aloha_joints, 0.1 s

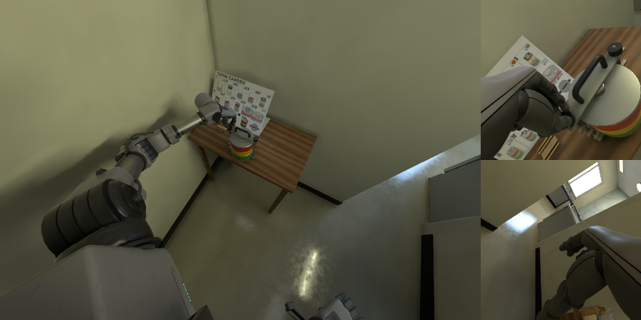R joints -29 13 132 160 53 -170, 363 -266 156, 25 -40 -88, 96 2 27, 96, tips 15 -12 123, 26 105 124, 5 106 125, -16 106 122, -40 102 103. L joints 3 54 88 54 -56 1, 493 586 211, -1 0 -100, -100 -3 1, 6, tips 16 -36 125, 21 -58 125, 5 -55 124, -11 -40 66, -27 -37 60. Torso joints 587. Base. Head 55 60. Camera 198 55 883, 28 41 -87, 82 -57 0
[0.055, 0.950, 1.543, 0.944, -0.969, 0.009, 0.06, 0.016, -0.036, 0.125, 0.021, -0.058, 0.125, 0.005, -0.055, 0.124, -0.011, -0.040, 0.066, -0.027, -0.037, 0.060, -0.499, 0.219, 2.300, 2.784, 0.934, -2.968, 1.00, 0.015, -0.012, 0.123, 0.026, 0.105, 0.124, 0.005, 0.106, 0.125, -0.016, 0.106, 0.122, -0.040, 0.102, 0.103, 0.587, 0.000, 0.000, 0.000, 0.967, 1.049]

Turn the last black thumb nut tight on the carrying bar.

[0.196, 0.957, 1.349, 1.306, -1.108, -0.656, 0.08, 0.014, -0.038, 0.124, 0.021, -0.057, 0.126, 0.005, -0.062, 0.128, -0.011, -0.040, 0.067, -0.027, -0.037, 0.060, -0.501, 0.221, 2.304, 2.783, 0.936, -2.966, 1.00, 0.015, -0.012, 0.123, 0.026, 0.105, 0.124, 0.005, 0.106, 0.125, -0.016, 0.106, 0.122, -0.040, 0.102, 0.103, 0.586, 0.000, 0.000, 0.000, 0.966, 1.049]
